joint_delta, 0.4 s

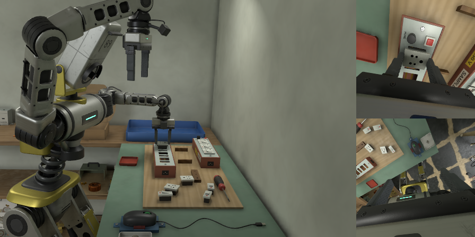R joints 162 20 -119 78 -27 109 -129, 323 -110 1291, 0 0 -100, 0 -100 0, 110. L joints 96 113 -96 114 -93 90 -71, 242 521 899, 0 0 -100, 95 31 0, 53. Torso joints 366. Base. Camera 660 -1086 1390, -20 95 -22, 97 22 5

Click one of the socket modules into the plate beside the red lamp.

L497500495500498492501490
